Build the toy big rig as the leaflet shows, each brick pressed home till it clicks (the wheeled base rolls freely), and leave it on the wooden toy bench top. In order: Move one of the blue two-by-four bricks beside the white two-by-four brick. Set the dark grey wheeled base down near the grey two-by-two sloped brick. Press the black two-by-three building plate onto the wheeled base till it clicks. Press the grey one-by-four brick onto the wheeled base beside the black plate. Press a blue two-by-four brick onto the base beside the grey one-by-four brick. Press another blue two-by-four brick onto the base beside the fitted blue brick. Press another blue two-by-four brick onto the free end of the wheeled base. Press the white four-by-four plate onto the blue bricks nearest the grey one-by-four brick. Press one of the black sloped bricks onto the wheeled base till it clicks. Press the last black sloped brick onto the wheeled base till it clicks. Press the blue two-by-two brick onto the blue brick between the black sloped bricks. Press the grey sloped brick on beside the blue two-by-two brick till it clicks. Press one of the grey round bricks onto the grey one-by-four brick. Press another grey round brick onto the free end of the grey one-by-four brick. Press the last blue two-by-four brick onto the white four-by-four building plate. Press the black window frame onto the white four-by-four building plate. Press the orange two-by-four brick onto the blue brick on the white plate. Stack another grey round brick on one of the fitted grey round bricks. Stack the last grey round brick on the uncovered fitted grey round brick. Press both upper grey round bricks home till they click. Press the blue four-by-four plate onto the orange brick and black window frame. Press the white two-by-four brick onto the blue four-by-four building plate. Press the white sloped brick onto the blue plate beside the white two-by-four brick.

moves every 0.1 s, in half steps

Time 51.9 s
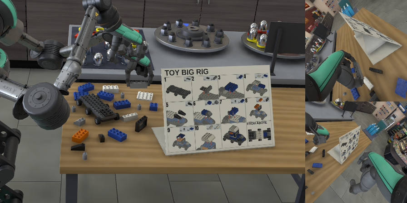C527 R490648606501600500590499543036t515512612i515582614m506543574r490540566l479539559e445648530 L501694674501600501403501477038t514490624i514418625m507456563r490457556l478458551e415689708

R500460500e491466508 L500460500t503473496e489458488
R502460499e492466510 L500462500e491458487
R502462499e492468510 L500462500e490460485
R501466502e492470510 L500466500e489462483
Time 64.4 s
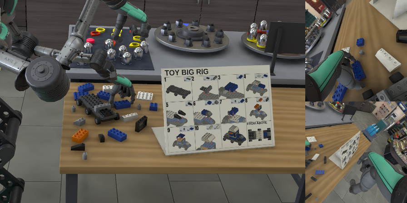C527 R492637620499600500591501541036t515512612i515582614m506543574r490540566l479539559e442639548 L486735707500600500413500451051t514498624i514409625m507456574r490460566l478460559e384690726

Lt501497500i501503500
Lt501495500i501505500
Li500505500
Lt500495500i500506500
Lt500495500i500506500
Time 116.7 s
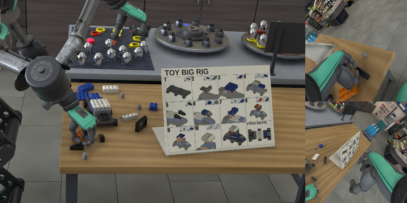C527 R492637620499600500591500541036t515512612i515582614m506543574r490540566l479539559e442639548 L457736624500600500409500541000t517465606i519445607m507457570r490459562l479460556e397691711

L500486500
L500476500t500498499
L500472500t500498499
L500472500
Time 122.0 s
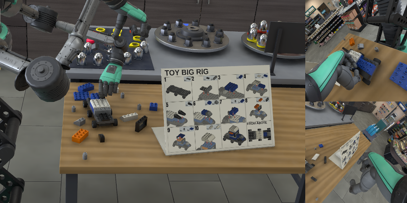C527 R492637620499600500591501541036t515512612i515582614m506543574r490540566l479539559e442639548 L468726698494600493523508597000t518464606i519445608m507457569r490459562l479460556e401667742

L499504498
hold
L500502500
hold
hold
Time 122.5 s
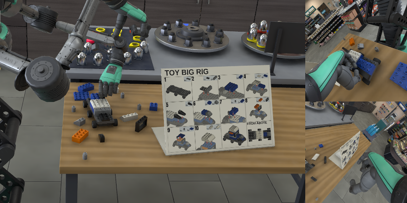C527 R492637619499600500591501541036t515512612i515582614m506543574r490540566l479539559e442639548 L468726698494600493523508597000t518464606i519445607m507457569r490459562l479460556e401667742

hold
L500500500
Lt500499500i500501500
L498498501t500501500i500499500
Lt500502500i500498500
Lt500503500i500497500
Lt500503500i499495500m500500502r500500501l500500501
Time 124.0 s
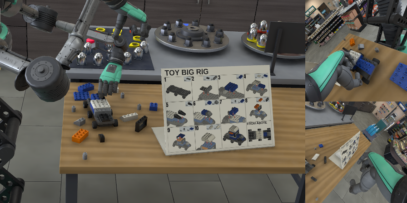C527 R492637620499600500591501541036t515512612i515582614m506543574r490540566l479539559e442639548 L468725698494600493522508597018t517476607i517430608m507457574r490460566l479461559e401666743

L499482498501488497500t497513508i498486509
L499482498501484497500t497509506
L499482496501482497500e482488519
L498484494501482497500t500503502
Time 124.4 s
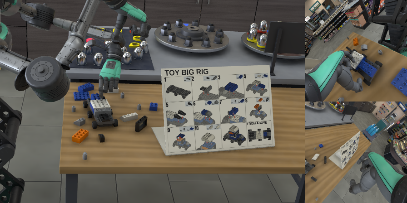C527 R492637620499600500591501541036t515512612i515582614m506543574r490540566l479539559e442639548 L468721698496600493512507599038t514489614i515416616m506457574r490460566l479461559e397665746

L498484494501482497500
L497486492502480499500t501501501
L499486491501480497500
L499488491501482497500
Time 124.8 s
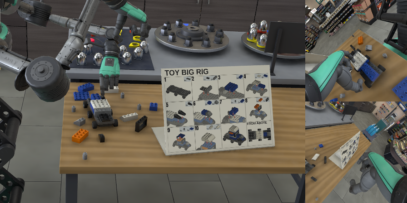C527 R492637620499600500591501541036t515512612i515582614m506543574r490540566l479539559e442639548 L468718696499600494498506600039t515491615i515416617m506457574r490460566l479461559e393663749

L498490494501482497500
L500492493501482497500
L498494494499482498500
L498496494499484498500
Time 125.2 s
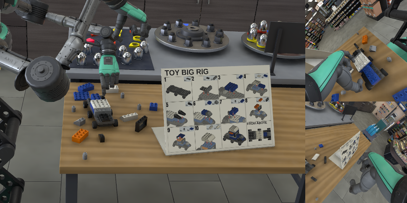C527 R492637620499600500591501541036t515512612i515582614m506543574r490540566l479539559e442639548 L468716695501600494485506599040t515491615i515416617m506457574r490460566l479461559e390662751

L498498497501486497500
L499500498501490497500
L500500500500494500500
L500500500
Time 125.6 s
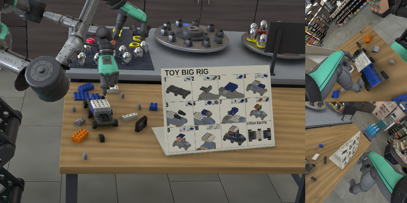C527 R492637620499600500591501541036t515512612i515582614m506543574r490540566l479539559e442639548 L468716694503600494478506597040t515491615i515416617m506457574r490460566l479461559e388662753

hold
hold
L501508497502500499500
L502518496503500501500
L502524496504500502500
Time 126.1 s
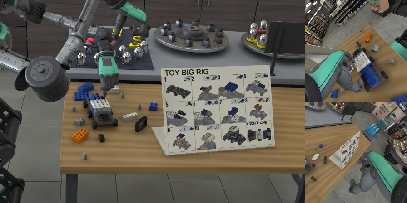C527 R492637620499600500591500541036t515512612i515582614m506543574r490540566l479539559e442639548 L468718694502600495478505597040t515491615i515416617m506457574r490460566l479461559e388662752

L502524496506500501500
L501522497
L502518499
L500514500497500499500
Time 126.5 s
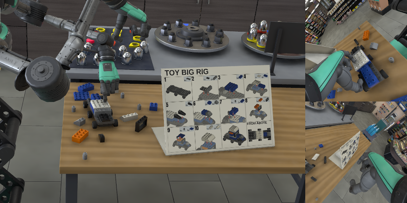C527 R492637620499600500591501541036t515512612i515582614m506543574r490540566l479539559e442639548 L468723693502600497477503597040t515491615i515416617m506457574r490460566l479461559e389664751

L500512500496500498500
L498514501493500497500
L498520504492498498500
L498524504490498499500
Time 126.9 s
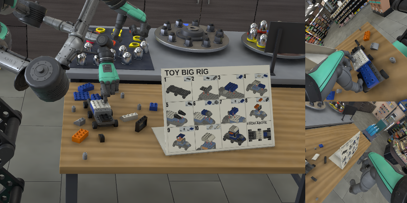C527 R491637619500600500591500541036t515512612i515582614m506543574r490540566l479539559e442639548 L469724693504600492477509597040t514491615i515415616m506457574r490460566l479461559e388665750

L495528503493496500500i500500501
L495532503496496501500
L495536503496496501500t502501501
L498536504497502502500i500505501
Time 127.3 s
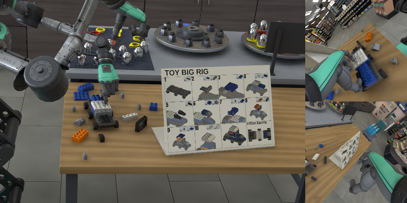C527 R491636619500600500591500541036t515512612i515582614m506543574r490540566l479539559e442639547 L469725693506599486475515596041t513489614i515410616m506457574r490460566l479461559e386666750

L499534506499510503500t503503502i501508501
L499534506502510503500i501511501
L499534506502506503500i501513501
L496534505502496503500t500504503i502514502
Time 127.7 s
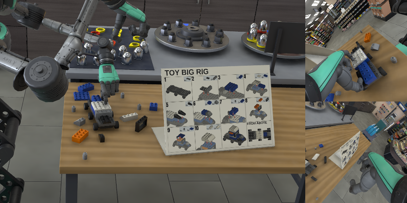C527 R491637619500600500591500541036t515512612i515582614m506543574r490540566l479539559e442639547 L469725693506599485480516597042t517489614i514408616m506457574r490460566l479461559e388667749

L493534504501488504500t499505503i502516501
L492536506i502517501
L493536504502496503500i501517500
hold
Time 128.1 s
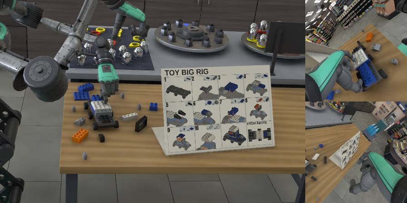C527 R491636619500600500591500541036t515512612i515582614m506543574r490540566l479539559e442639547 L469724692507599485474516595042t514491615i515412617m506457574r490460566l479461559e386666750

Li501516499
Li501516499
L494536506501502504500
L497530507503506505500
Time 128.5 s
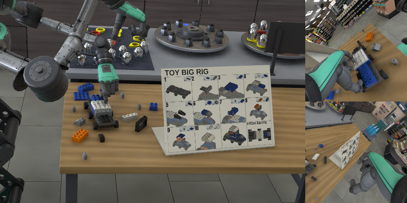C527 R491636619500600500591500541036t515512612i515582614m506543574r490540566l479539559e442639547 L469724693507599486475515596042t514493616i515415616m506457574r490460566l479461559e386666751

L499524506508506504500t502499501
L498518504511506505500
L498512504511504505500t500496500
L498508501511502505500t499495499i501508501e510492501
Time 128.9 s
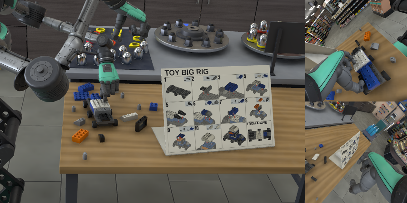C527 R491637619500600500591500541036t515512612i515582614m506543574r490540566l479539559e442639548 L469724693504600492478509597040t517495617i516423615m506457574r490460566l479461559e388666750

L498506501509500503500t499495499i501504501
L497504502t498495499i500500502
L497498502i500495502
L497484502t499498499i499493502
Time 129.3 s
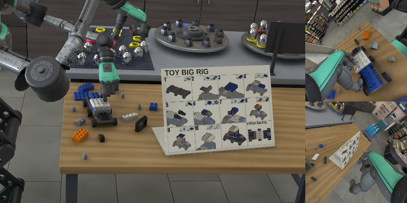C527 R492637619499600500591500541036t515512612i515582614m506543574r490540566l479539559e442639548 L468723693503600496478505597033t515489616i516427616m506457574r490460566l479461559e389664751

L498470501498500501500t500501499i500492501
L500462500i499493500
L498468501t500502500i499495499
hold
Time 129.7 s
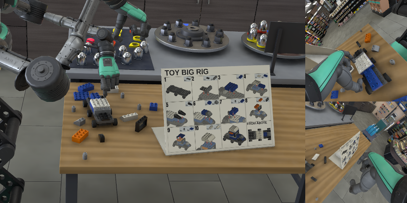C527 R492637620499600500591500541036t515512612i515582614m506543574r490540566l479539559e442639548 L468717694503600495478506597038t515490615i515418617m506457574r490460566l479461559e388662752

L500496500i500498499
hold
hold
L502494484500504500500t501495493i501504493
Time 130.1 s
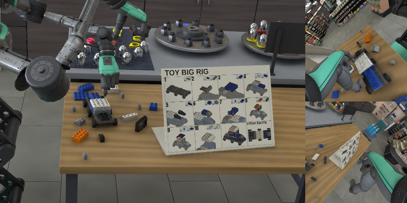C527 R492637620499600500591501541036t515512612i515582614m506543574r490540566l479539559e442639548 L468716693502600495478506597040t515491615i515416616m506457574r490460566l479461559e389662752

L502488467500508500500t501490491i501510491
L505488443502514499500t502488492i502512493
L507492423503520501500t501490496i501511497
L508498408503522501500t501490499i501510500
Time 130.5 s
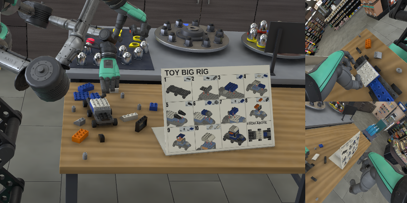C527 R492637620499600500591501541036t515512612i515582614m506543574r490540566l479539559e442639548 L469714680502600496489504599020t516478606i517429608m506457574r490460566l479461559e395664748

L509502402503524501500t501492500i501511500
L508508401503526501500t501494500i501505500e562514442
L508512401504526499500t501496500i501505500
L508518401503524498500t500499500i500501499
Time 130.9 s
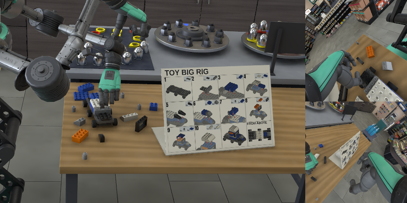C527 R492637620499600500591501541036t515512612i515582614m506543574r490540566l479539559e442639548 L471716660501600498507502600008t517470607i518437608m506457574r490460566l479461559e408668735

L508522403502524499500t499504499i500504499m500500498r500500498l500500499
L506528412503522501500t500502500i500501500m501500500r499500500l500501500
L507530423503520501500t500498500i500500501
L504528445500516500500t501497500i500501500m500499500r500500499l500500499
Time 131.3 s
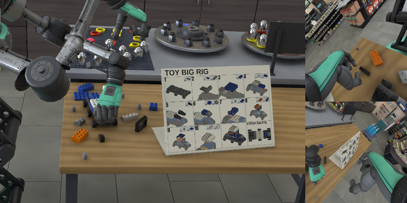C527 R492637619499600500591501541036t515512612i515582614m506543574r490540566l479539559e442639548 L473722642500600500523500597008t517471607i518438608m507457574r490460566l479461559e418671719

L504522466500510500500t500499500i500501500m500500501r500500501l500500501
L502512484t500500499r501500500
L499504496499502498500t500498499i500502499m500500499r500500499l500500499
Lt500499500i500500499m500499500r500500499l501500500
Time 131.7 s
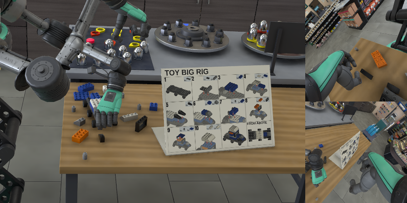C527 R492637620499600500591500541036t515512612i515582614m506543574r490540566l479539559e442639548 L473725639500600500526500596006t517469606i518440608m507457573r490460565l479461559e419671714

Lt500498500i500501499m500500498r500500499l500500499
L500500500t500499501i500499501m500500501r500500501l500500501
L502512499i500499501
L502526499
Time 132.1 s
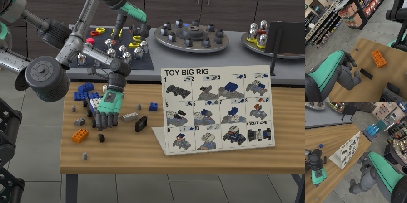C527 R492637619499600500591501541036t515512612i515582614m506543574r490540566l479539559e442639548 L474727639500600499526501597005t517468607i518439608m507457574r490460566l479461559e419672714

L502538499502500499500
L502544499
L500538500
L500526500
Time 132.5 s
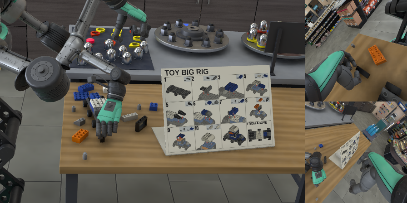C527 R492637619499600500591501541036t515512612i515582614m506543574r490540566l479539559e442639548 L474735639500600500526500597005t517468607i518438608m507457574r490460566l479461560e419674711

L500512500
hold
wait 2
L498500501
Lt500497500i500502501
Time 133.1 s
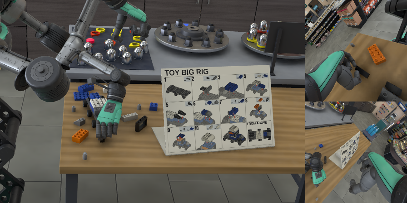C527 R492637619499600500591500541036t515512612i515582614m506543574r490540566l479539559e442639548 L474735639501600500526500597005t517468607i518439607m507457574r490460566l479461560e418674711

Lt500495500i500504501
L500500500i500505501
Li500505500
Lt500503500i500505500
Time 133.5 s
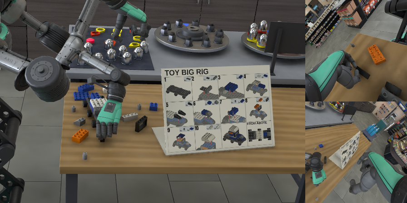C527 R492637619499600500591500541036t515512612i515582614m506543574r490540566l479539559e442639548 L474735639501600500526500597000t517464607i518443608m507457574r490460566l479461560e418674711

Lt500503499i500501499
Lt500501499i500501499m500500499r500500499l500500499
Li500500499m500500497r500500497l500499498
Lt500498500i500502500l501500497
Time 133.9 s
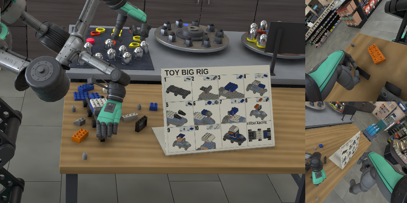C527 R492637619499600500591501541036t515512612i515582614m506543574r490540566l479539559e442639548 L474735639501600500526500597000t517466606i519445607m507457573r490460565l478461559e418674711

L500498500m500500497r500500497l501499498
Lm500500498r500499498l501500498
Lt500498499
L500494500t500497499i500502499l500500499
